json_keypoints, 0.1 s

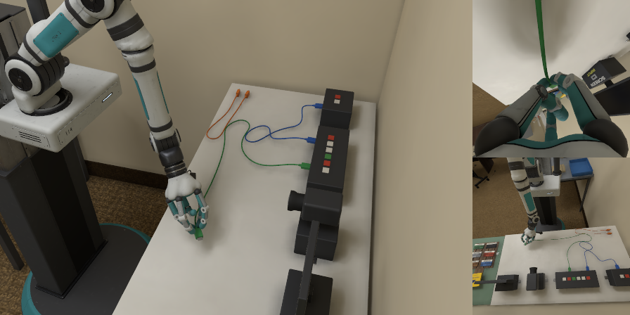R 549 -68 72, 50 -38 -78, 59 -51 62, 39, tips 0 28 100, 8 -2 147, 12 17 147, -20 28 147, -8 -7 148. Base. Camera 950 -763 1012, -28 70 -66, 93 37 0
{"arm": {"points": [489.7, -22.6, 165.5, 531.6, -52.7, 53.1, 566.8, -83.1, 90.1], "thumb": [0.0, 28.0, 100.2], "index": [8.5, -2.3, 146.6], "middle": [12.1, 16.8, 146.7], "ring": [-20.3, 27.8, 146.6], "little": [-8.0, -6.8, 147.6]}, "base": [0.0, 0.0, 0.000]}

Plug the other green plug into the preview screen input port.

{"arm": {"points": [510.6, -61.6, 164.0, 558.8, -82.8, 52.1, 598.6, -106.6, 89.6], "thumb": [0.0, 27.5, 100.0], "index": [-8.9, -3.0, 136.3], "middle": [11.7, 16.6, 146.5], "ring": [-20.2, 27.3, 146.0], "little": [4.2, -3.3, 140.3]}}
